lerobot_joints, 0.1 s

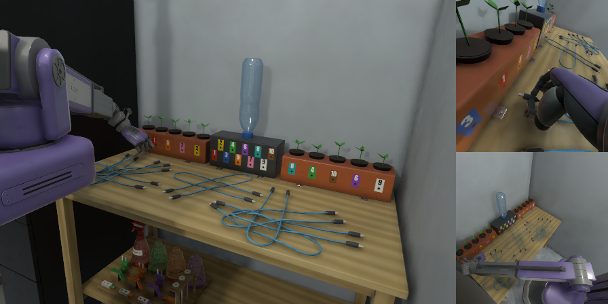R joints -29 75 246 -42 -81 140, 749 235 31, 40 1 -92, -5 -100 -3, 0, tips 17 36 105, 20 56 103, 7 32 70, -8 28 64, -17 31 56. Torso joints 705. Base. Camera -312 -573 444, 89 35 -30, 38 -92 5
{"j1.pos": -29.4, "j2.pos": 74.6, "j3.pos": 246.0, "j4.pos": -42.1, "j5.pos": -80.6, "j6.pos": 140.0, "grip.pos": 0, "thumb_x.pos": 16.8, "thumb_y.pos": 36.0, "thumb_z.pos": 105.5, "index_x.pos": 20.0, "index_y.pos": 55.9, "index_z.pos": 102.5, "middle_x.pos": 6.9, "middle_y.pos": 32.4, "middle_z.pos": 69.9, "ring_x.pos": -8.0, "ring_y.pos": 28.5, "ring_z.pos": 64.1, "little_x.pos": -17.2, "little_y.pos": 31.1, "little_z.pos": 56.0, "t1.pos": 705.5, "forward.pos": 0.0, "left.pos": 0.0, "turn_left.pos": 0.0}

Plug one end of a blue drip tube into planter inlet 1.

{"j1.pos": -29.5, "j2.pos": 74.6, "j3.pos": 245.3, "j4.pos": -42.1, "j5.pos": -80.7, "j6.pos": 140.1, "grip.pos": 0, "thumb_x.pos": 18.8, "thumb_y.pos": 49.5, "thumb_z.pos": 96.0, "index_x.pos": 21.6, "index_y.pos": 44.4, "index_z.pos": 95.1, "middle_x.pos": 6.9, "middle_y.pos": 32.6, "middle_z.pos": 69.1, "ring_x.pos": -8.1, "ring_y.pos": 28.3, "ring_z.pos": 63.0, "little_x.pos": -16.6, "little_y.pos": 30.8, "little_z.pos": 57.1, "t1.pos": 705.5, "forward.pos": 0.0, "left.pos": 0.0, "turn_left.pos": 0.0}
